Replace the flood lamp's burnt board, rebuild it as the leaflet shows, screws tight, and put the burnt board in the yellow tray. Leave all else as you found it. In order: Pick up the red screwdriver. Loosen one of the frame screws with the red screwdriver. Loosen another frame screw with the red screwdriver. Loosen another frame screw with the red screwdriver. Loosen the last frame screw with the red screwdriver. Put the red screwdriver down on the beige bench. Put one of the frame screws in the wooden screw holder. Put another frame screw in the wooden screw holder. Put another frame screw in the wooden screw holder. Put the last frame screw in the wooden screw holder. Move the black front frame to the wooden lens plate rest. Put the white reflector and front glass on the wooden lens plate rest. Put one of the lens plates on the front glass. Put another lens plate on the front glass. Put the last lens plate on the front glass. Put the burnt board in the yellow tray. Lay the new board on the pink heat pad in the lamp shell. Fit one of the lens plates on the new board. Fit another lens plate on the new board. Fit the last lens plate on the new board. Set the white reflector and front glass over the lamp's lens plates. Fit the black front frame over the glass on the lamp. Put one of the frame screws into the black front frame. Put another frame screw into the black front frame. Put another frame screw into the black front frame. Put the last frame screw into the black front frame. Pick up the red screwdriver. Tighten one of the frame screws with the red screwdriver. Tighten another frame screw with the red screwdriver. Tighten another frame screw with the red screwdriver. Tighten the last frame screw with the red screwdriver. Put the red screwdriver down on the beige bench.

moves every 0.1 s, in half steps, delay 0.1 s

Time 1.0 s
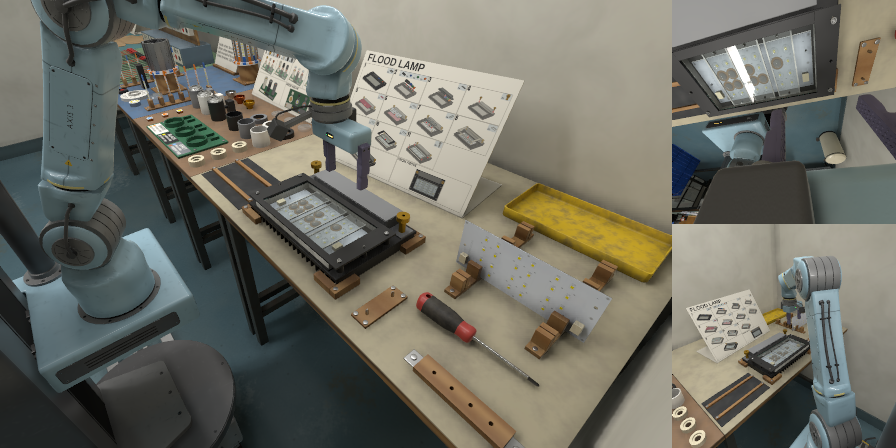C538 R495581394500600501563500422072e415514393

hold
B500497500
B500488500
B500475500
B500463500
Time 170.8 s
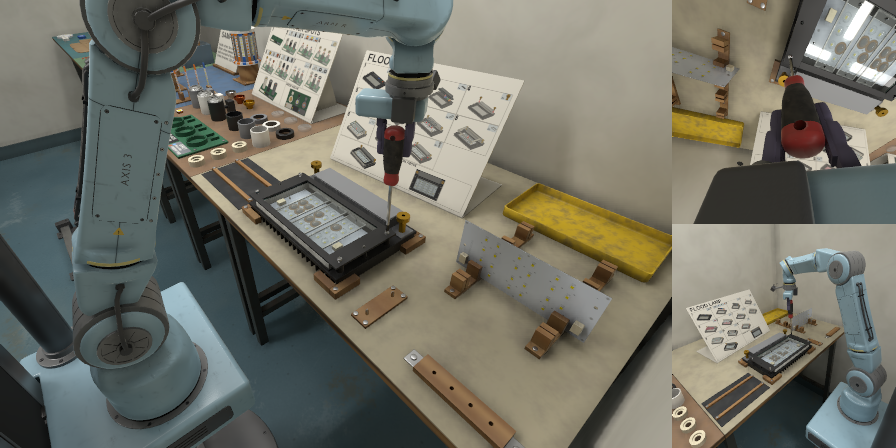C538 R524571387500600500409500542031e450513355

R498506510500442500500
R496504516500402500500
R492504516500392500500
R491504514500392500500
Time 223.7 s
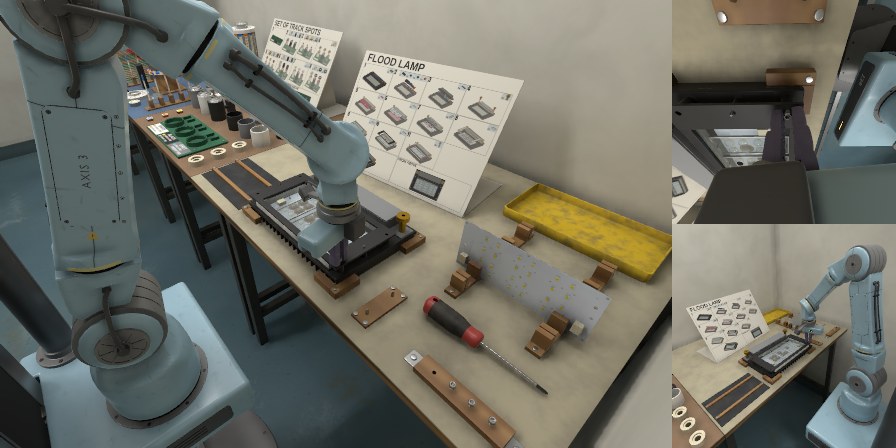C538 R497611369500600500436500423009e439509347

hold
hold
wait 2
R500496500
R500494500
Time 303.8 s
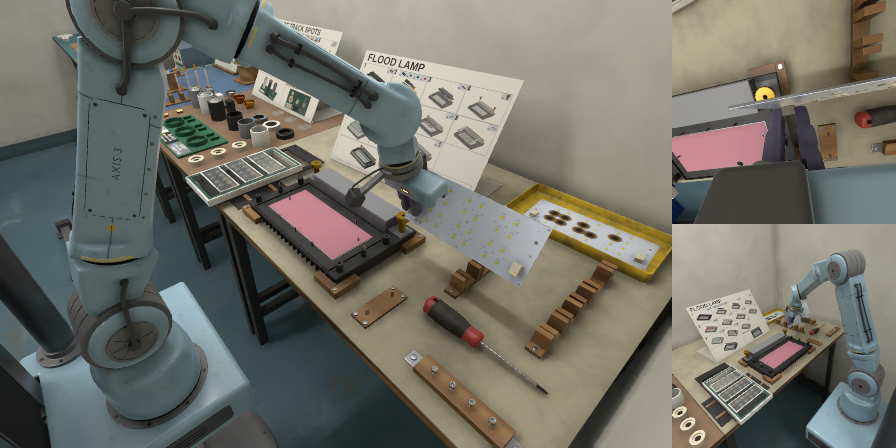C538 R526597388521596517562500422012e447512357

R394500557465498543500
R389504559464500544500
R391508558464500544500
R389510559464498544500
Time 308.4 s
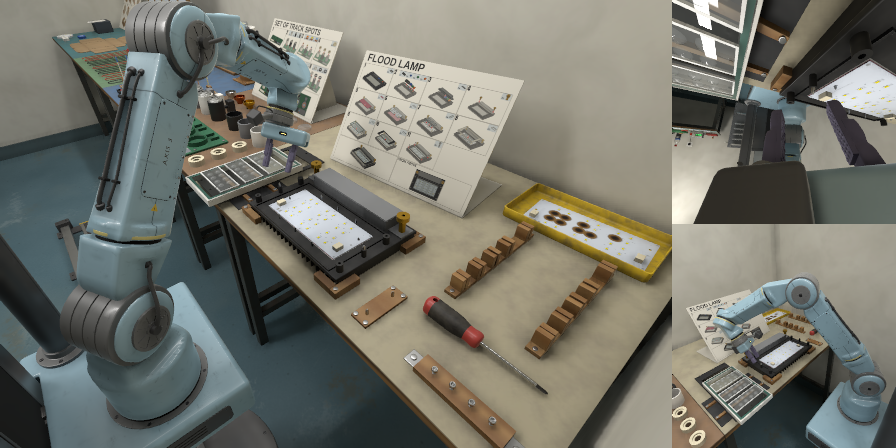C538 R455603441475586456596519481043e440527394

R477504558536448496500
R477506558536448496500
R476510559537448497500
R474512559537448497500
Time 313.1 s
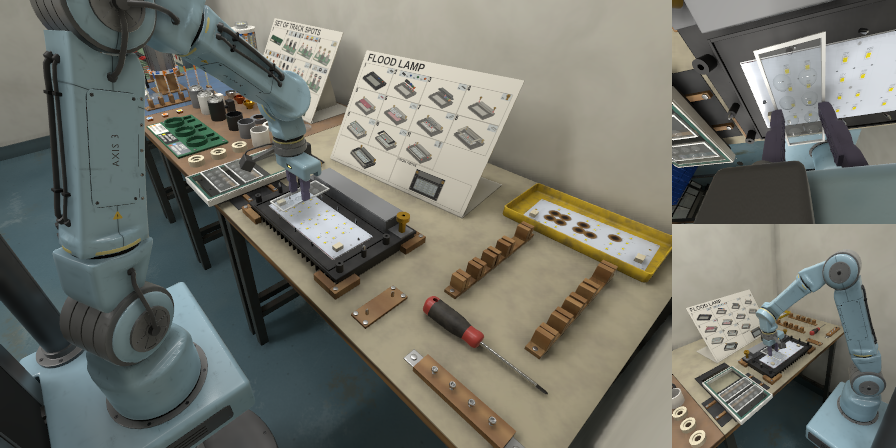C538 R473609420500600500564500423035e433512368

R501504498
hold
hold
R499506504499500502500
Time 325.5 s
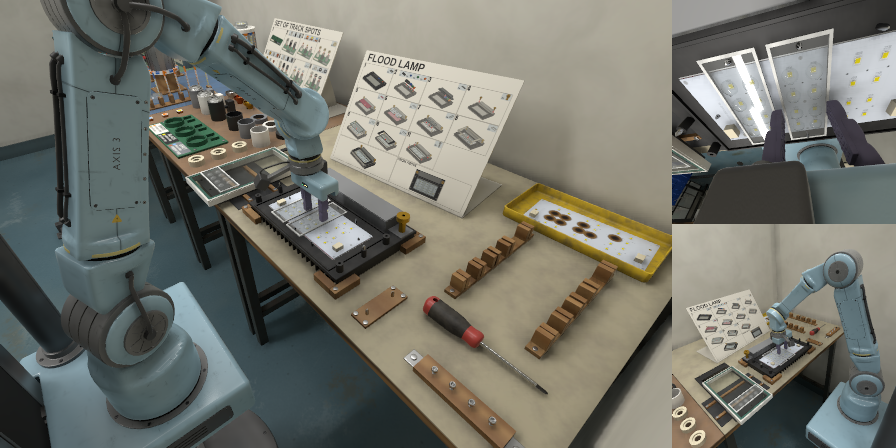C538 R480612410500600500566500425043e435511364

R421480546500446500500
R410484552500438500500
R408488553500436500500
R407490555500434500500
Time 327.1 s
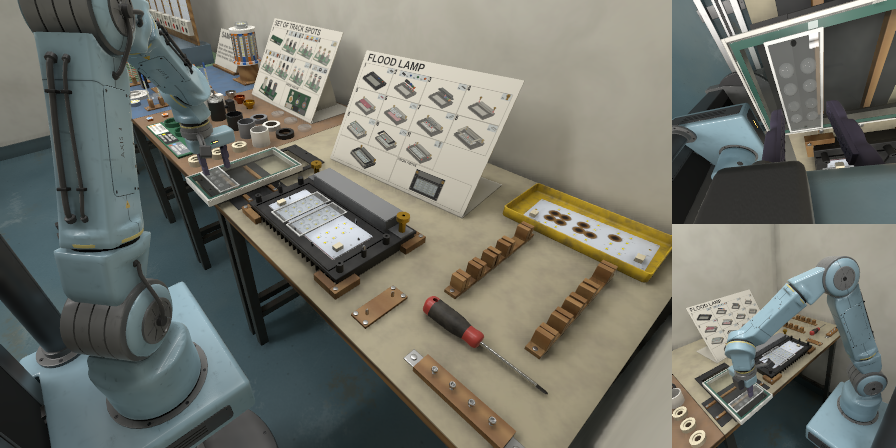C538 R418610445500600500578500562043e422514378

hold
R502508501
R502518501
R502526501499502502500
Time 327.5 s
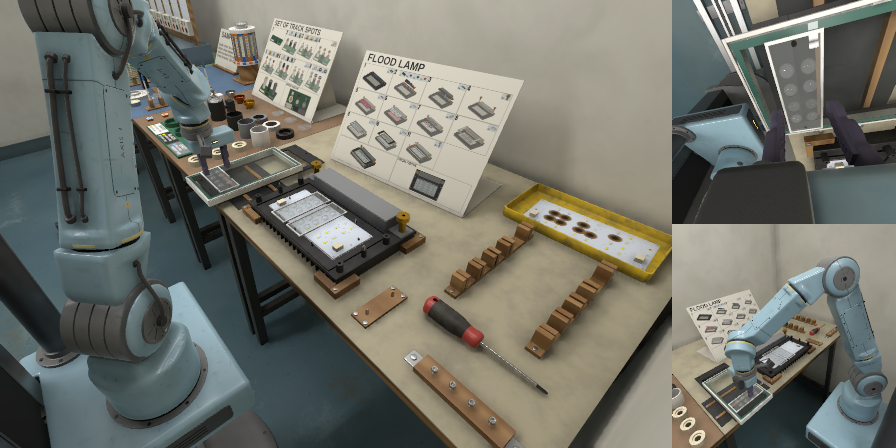C538 R418610445500600500578500563043e422514378

R502526501
R503518503
R503510503
R503504503
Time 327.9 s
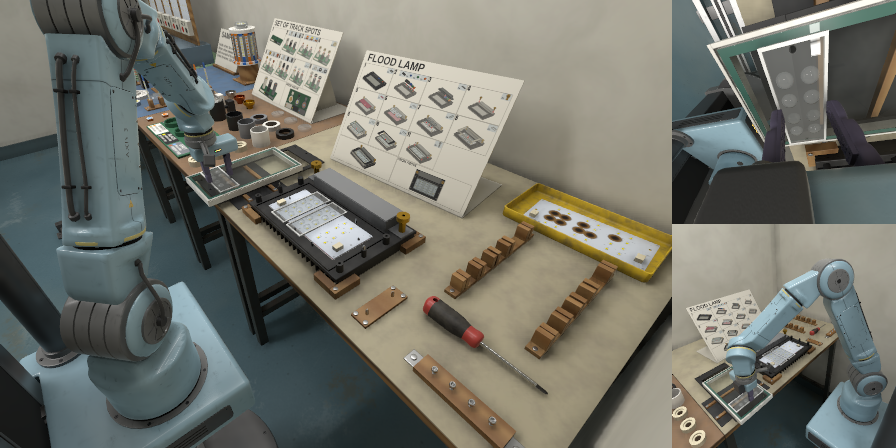C538 R419615446500600500578500562043e422516381

hold
R502502501500500500490
R500502500500500500490
R500502500500500500490
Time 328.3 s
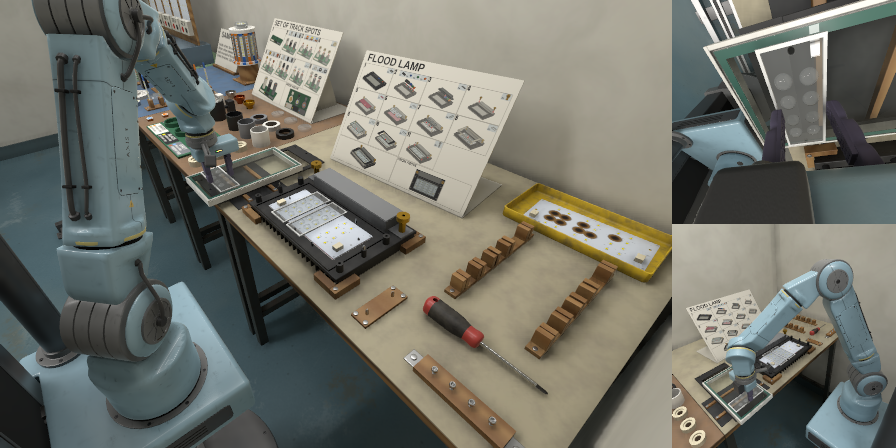C538 R419615446500600500578500562042e423516381

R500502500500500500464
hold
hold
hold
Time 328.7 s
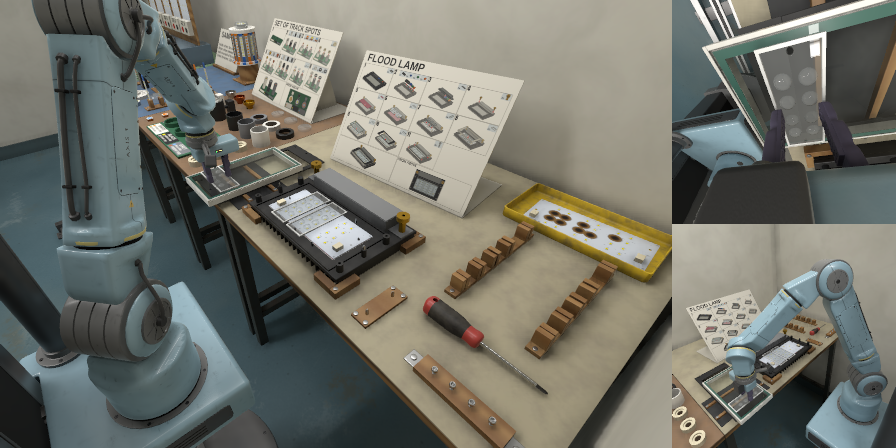C538 R419615446500600500579500562035e423516381

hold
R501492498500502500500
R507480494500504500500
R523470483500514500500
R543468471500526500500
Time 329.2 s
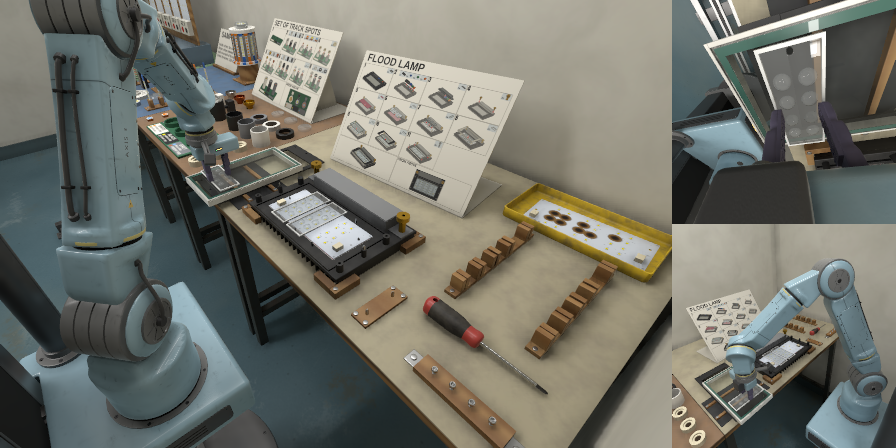C538 R420613446500600500579500561035e423515380

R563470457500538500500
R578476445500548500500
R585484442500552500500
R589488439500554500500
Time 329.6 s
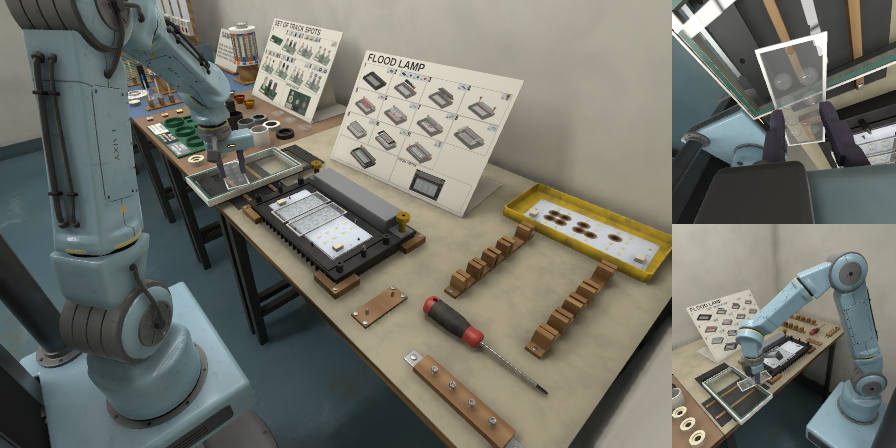C538 R433607437500600501593500536036e424511369

R591492438498556499500
R589494437498556499500
R591498438500556500500
R592500436500556500500
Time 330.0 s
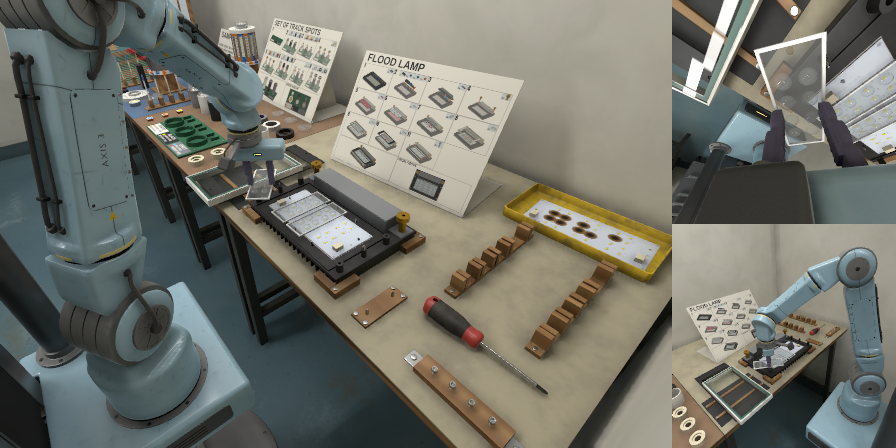C538 R452605424500600500600500495035e427509361

R589504439498554499500
R589506439498554499500
R589508437500554500500
R586512440500552500500
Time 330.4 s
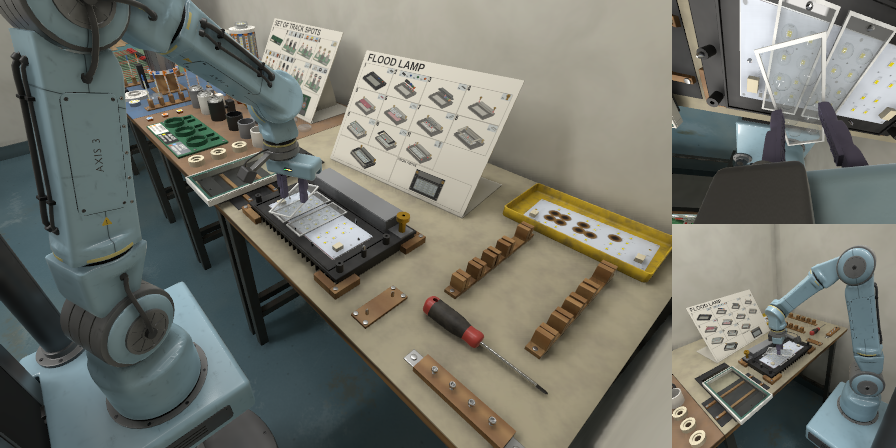C538 R472606410500600500589500454035e431509358

R574516448498546499500
R560518458499538497500
R540516472501526498500
R523514485500512500500
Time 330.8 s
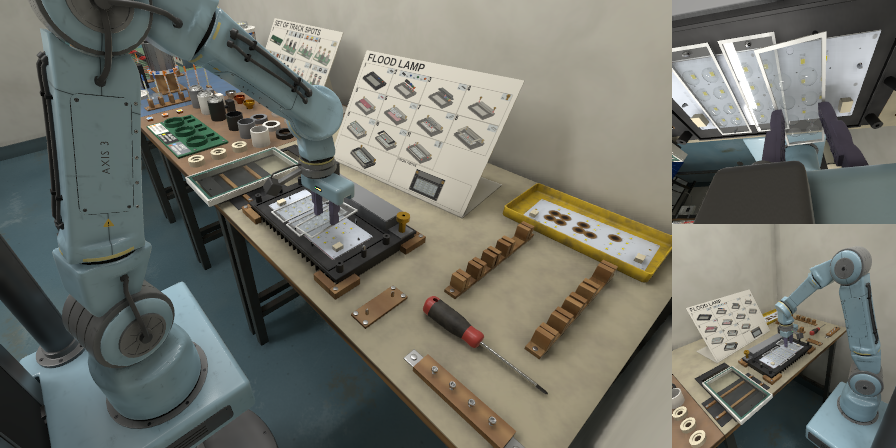C538 R489609398500600500567500426035e437510359

R508508495498504499500
hold
hold
hold
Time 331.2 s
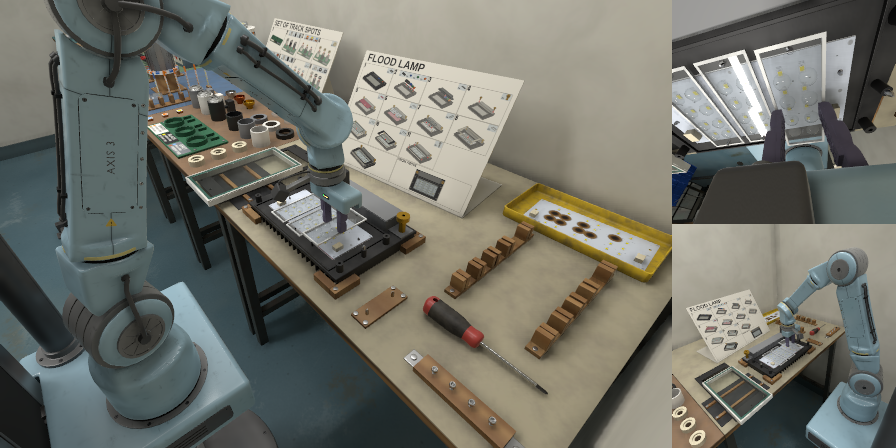C538 R492611396500600500563500422035e438511360

R499508502
R499514502501500503500
R499514502
R500512500
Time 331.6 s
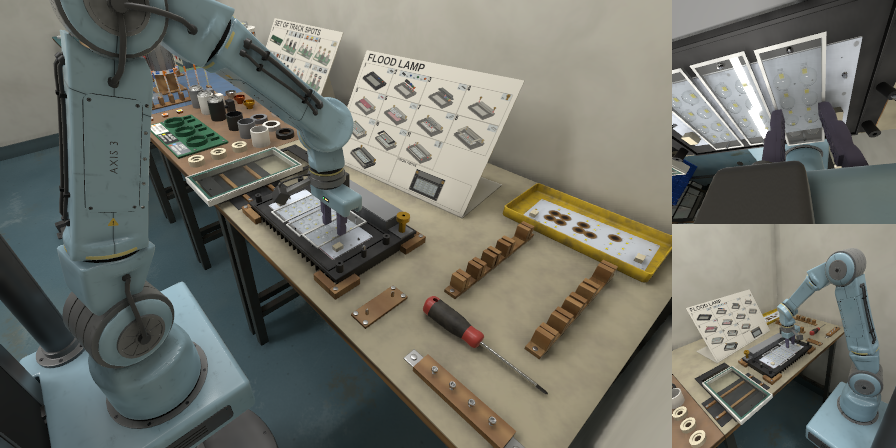C538 R492613397499600500563501422035e439511361

R500510500
R500508500
hold
hold
R500508500
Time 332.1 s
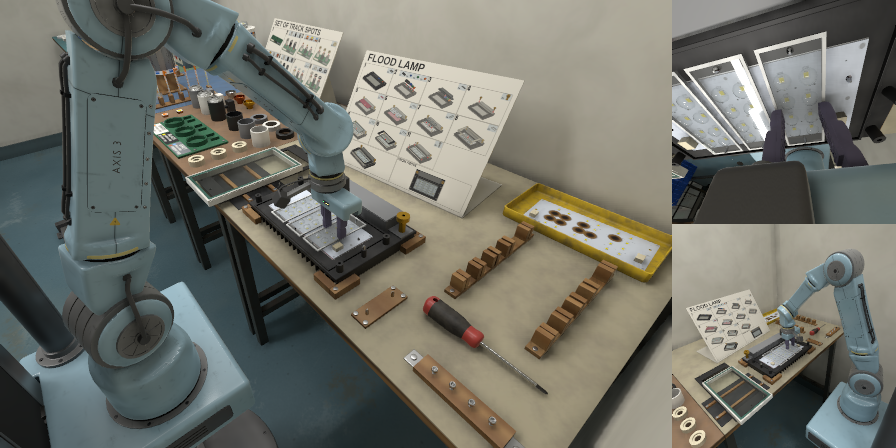C538 R492615397499600500563501422035e440512362

R500512500
R500516500
R500518500
R500514500
R502506501
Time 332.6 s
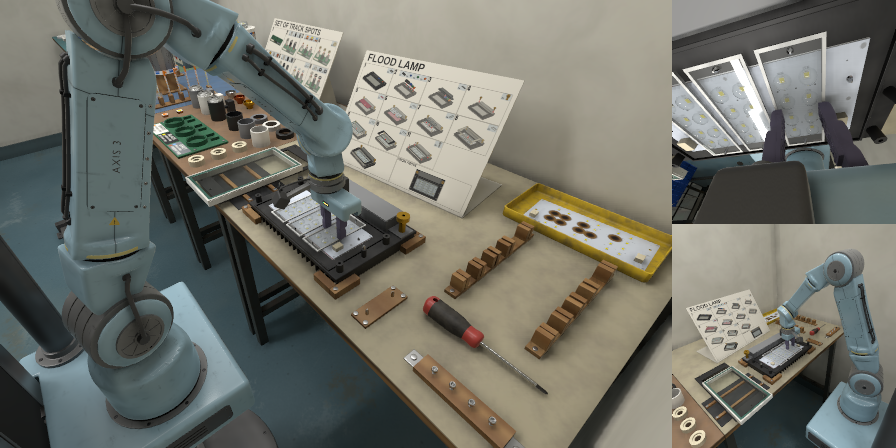C538 R491615397500600500563500422035e440512363

R502500501
R502496501
R502494501
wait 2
R502498501500498500510
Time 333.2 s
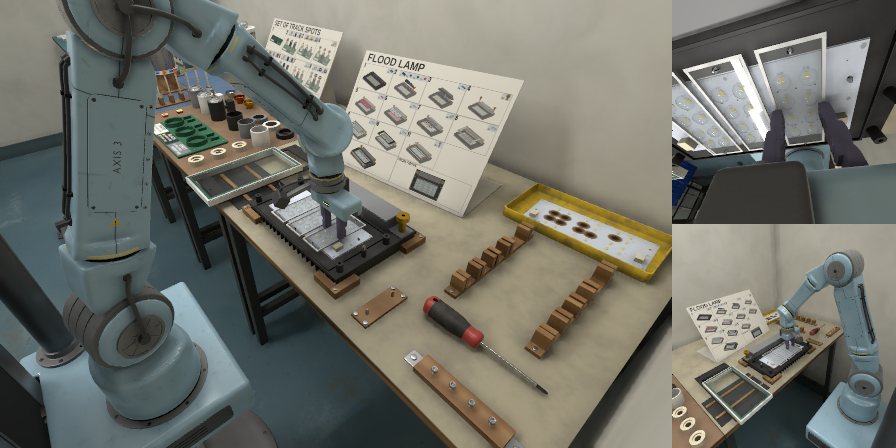C538 R491615397499600500562501422035e440512362

R502500501500498500508
hold
hold
hold
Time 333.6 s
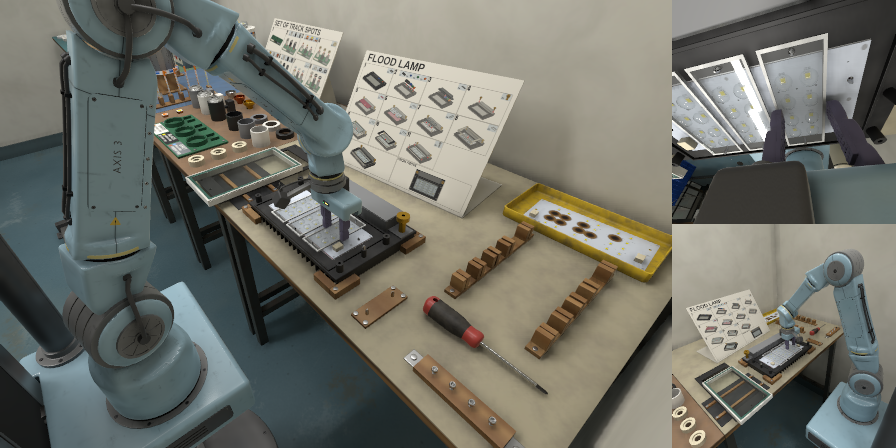C538 R491615397499600500563501422043e440512362

hold
R499494502
R494486504499498497500
R481478510499492491500
R467474515498484482490
R444474524497474473500
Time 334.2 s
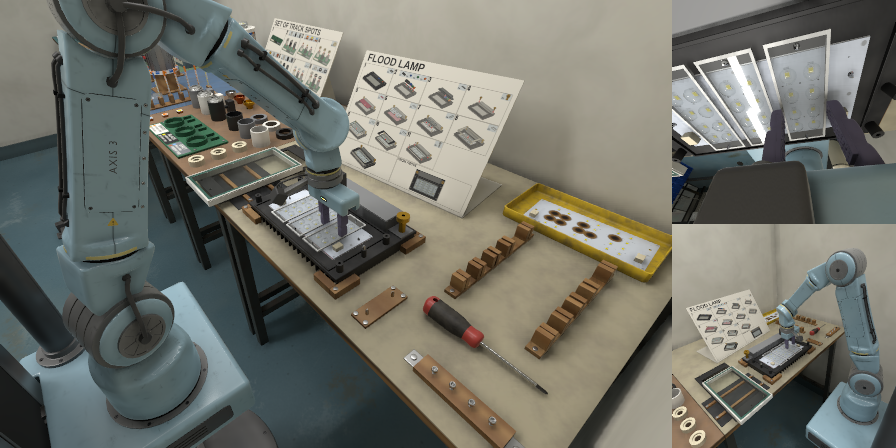C538 R490612398502600500565498424043e438511361

R431476532496468464500
R423478536496464460500
R420482539496462458500
R420486539496462458500
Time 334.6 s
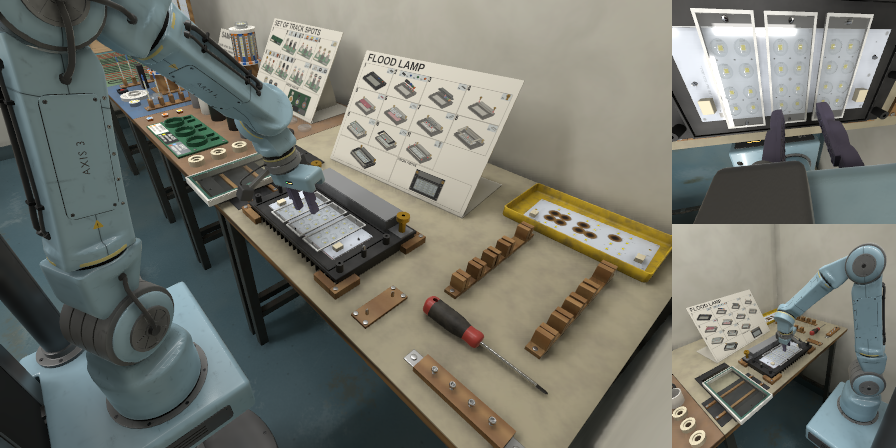C538 R476607404527596500578478441033e425507352

R419486541496462458500
R417488540496462458500
R415492541494460457500
R414496543494460457500
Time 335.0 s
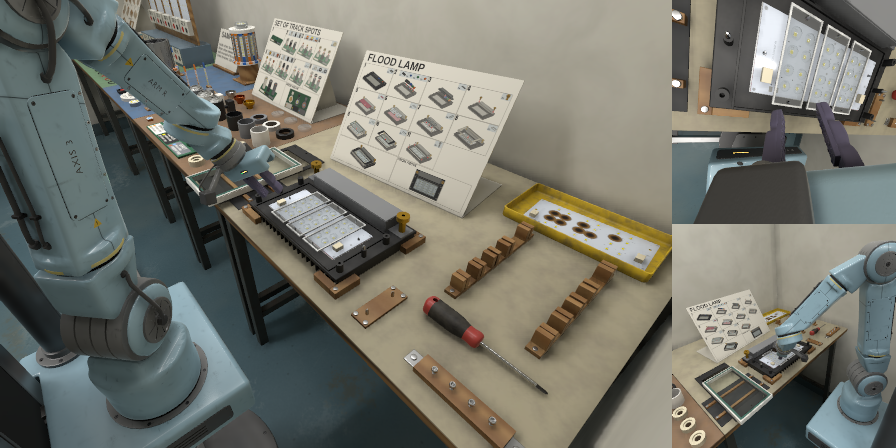C538 R457604413555583510580451466033e419506349

R411498544495460456500
R412500542497460456500
R409504543495458456500
R411512544494460457500
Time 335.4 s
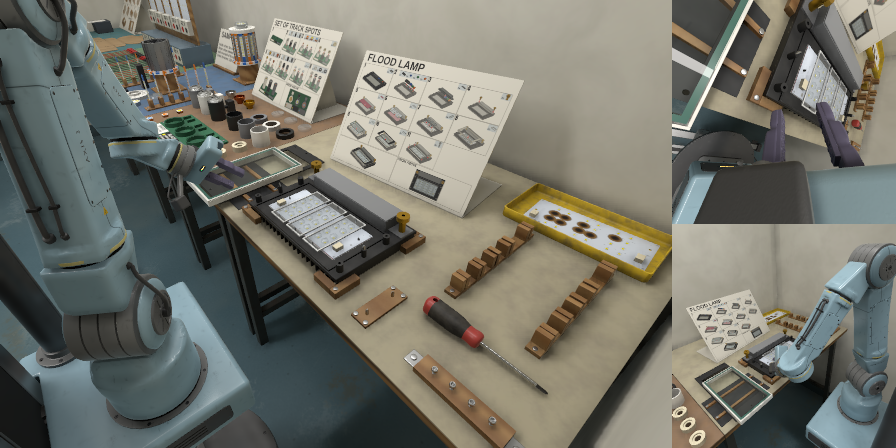C538 R438603422574561528566425491033e413508359

R411520544494462457500e434534580
R415532541496462458500
R418544538496464460500
R438558528496472471500
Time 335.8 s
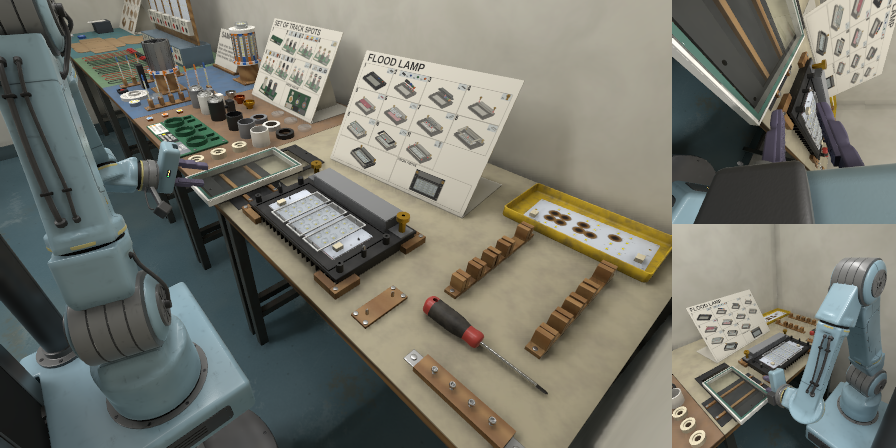C538 R418607431578537549538408510033e399515376

R461564518498482482500
R482554508499492491500
R492538504500498496500
R500520500
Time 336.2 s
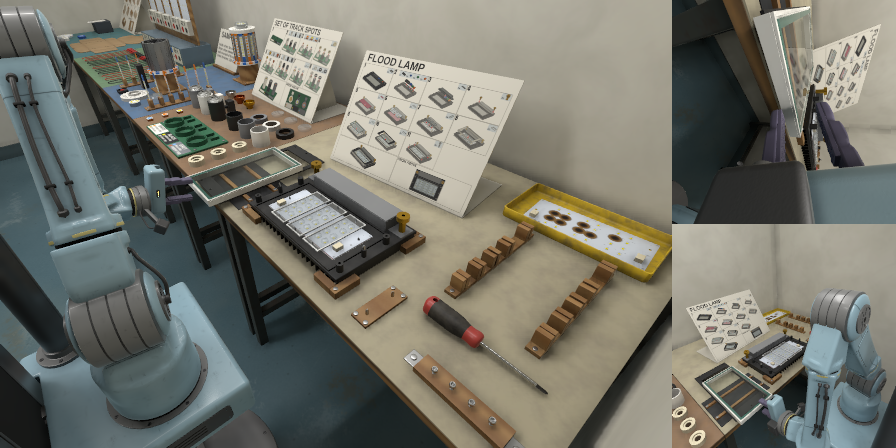C538 R408620435575526560521404516033e385528391

hold
hold
R509500505
R517500513
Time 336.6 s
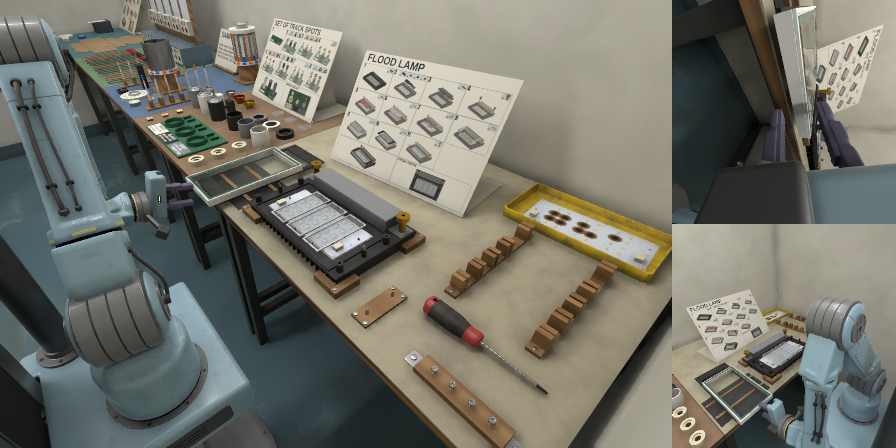C538 R408622435576526560520403516033e384530394

R522500516
R524500517
R522500516
R519498513
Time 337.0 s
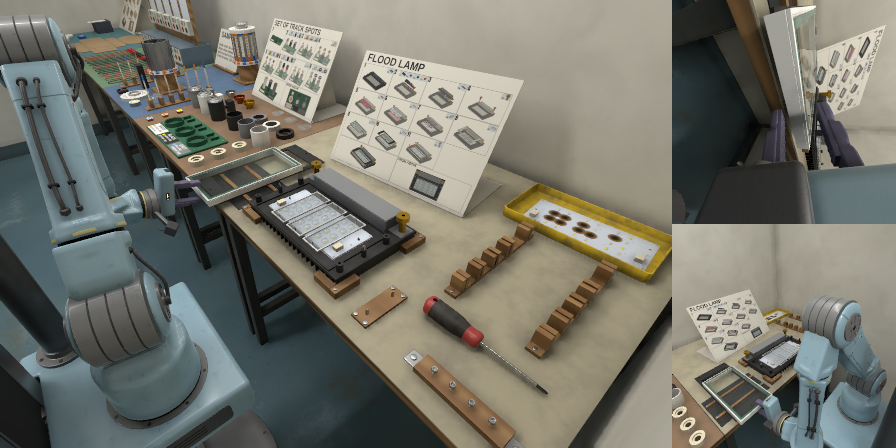C538 R413622439576526560520403516033e386530395

R510484508
R505470504
R504462501
R503458503
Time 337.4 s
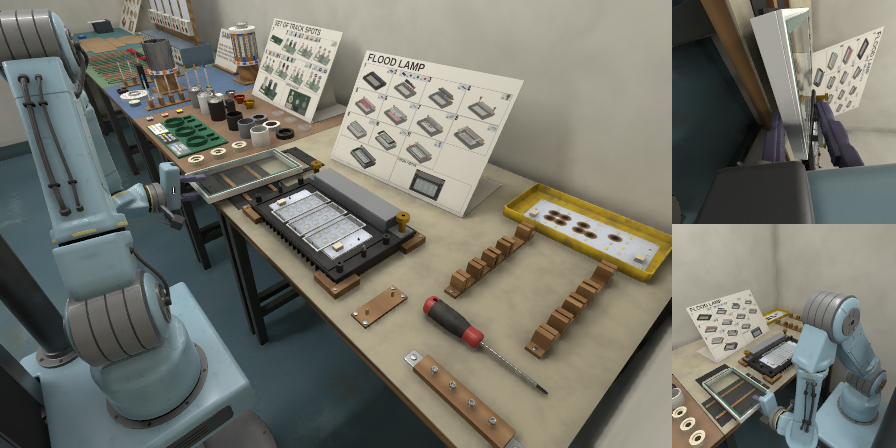C538 R415619441576526560520403516033e389527393

R505454504
R507454505
R505462504
R503472503
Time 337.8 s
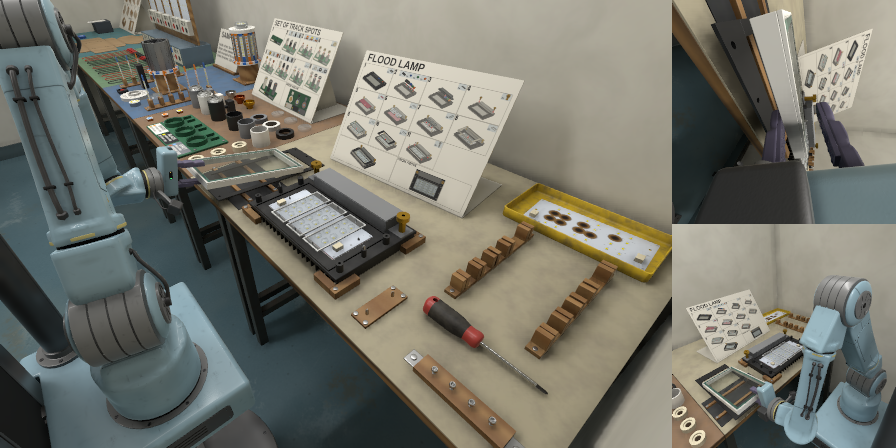C538 R416610442576526560520403516033e394521385

R502486501
R502494501500500500467
hold
hold
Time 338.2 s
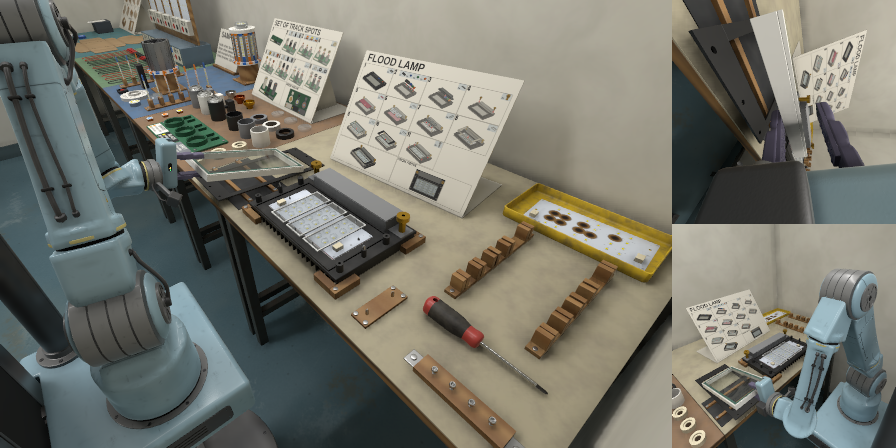C538 R417606442575526560520403517033e396519382

hold
hold
hold
hold
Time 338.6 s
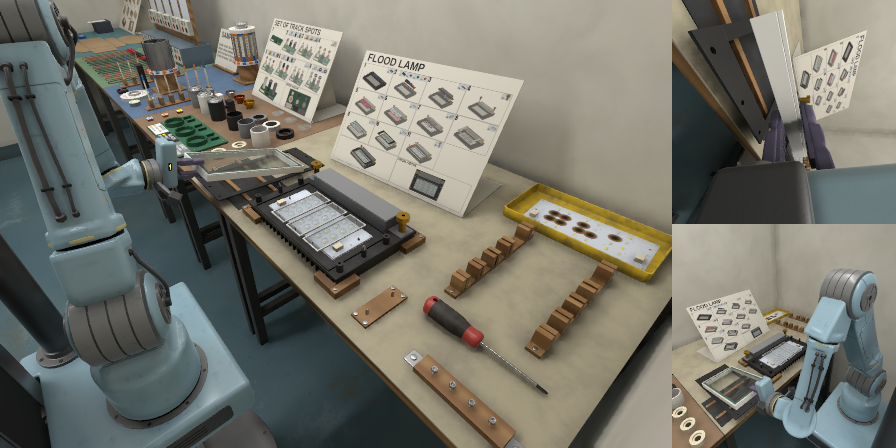C538 R417606442575526560520403516017e396519382

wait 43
R500498500
R501490503499500504500
R505478504495500509500
R514456509487500517500
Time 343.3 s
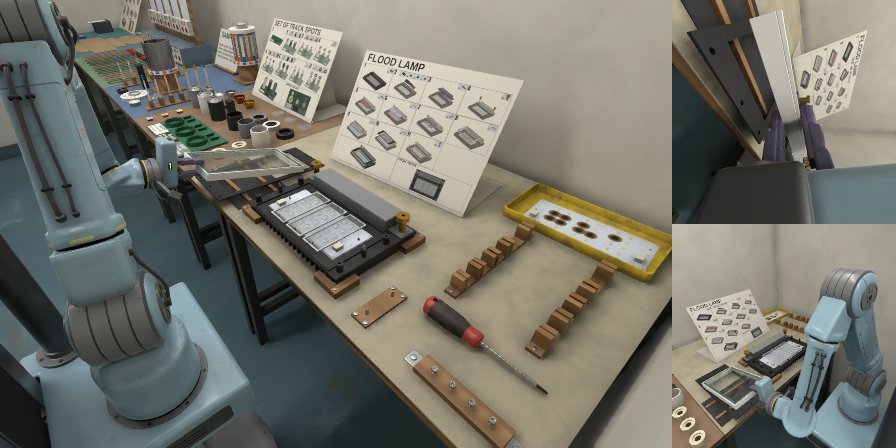C538 R417605442575527560521404517017e396518381

R522438515480500525500
R528426521476500530500
R535422526476500532500
R540424530476500532500
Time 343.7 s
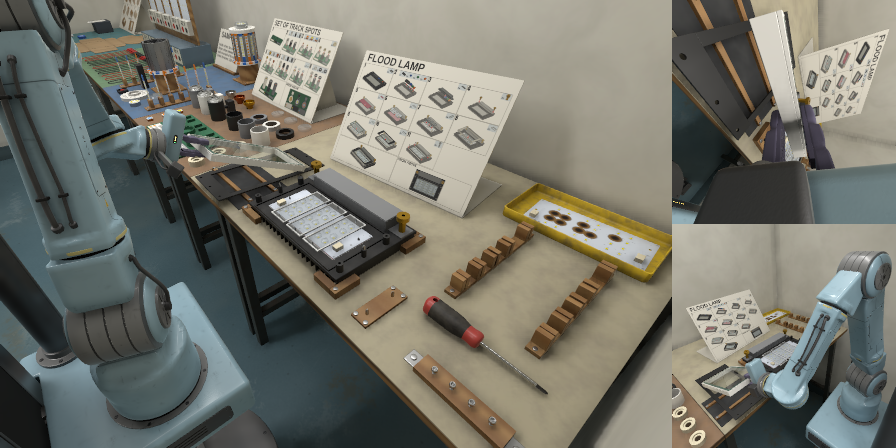C538 R421593445569548554537412530017e408510366

R541430532478500530500
R543438535480500527500
R541446532484500522500
R535456528491500514500
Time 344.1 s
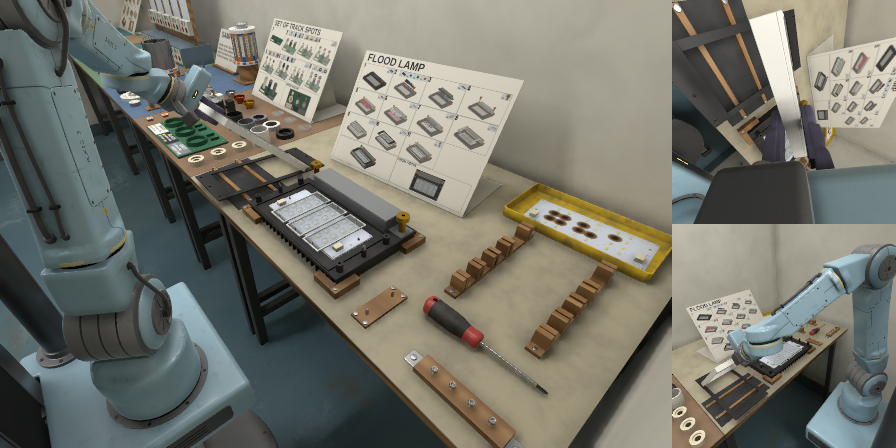C538 R430578452555572543556430545017e414508358

R524470517
R512482509
hold
hold
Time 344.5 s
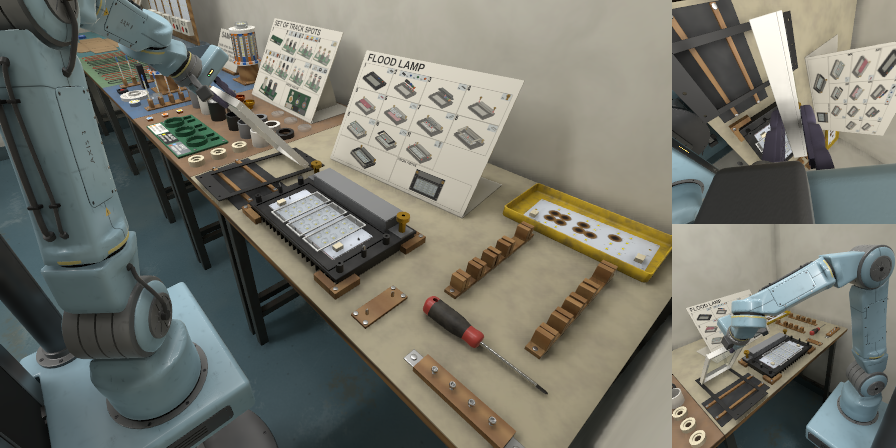C538 R435572457549577540561437548017e416508359

R500498500
hold
hold
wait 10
R500484500
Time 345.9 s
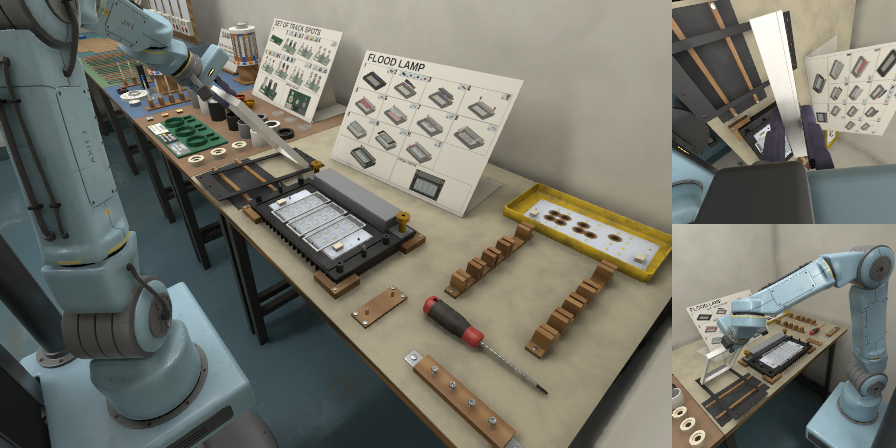C538 R435572457549577540560437548017e416508359

R501468498
R507444492503506499500
R514426486503512497500
R527422474503524497500
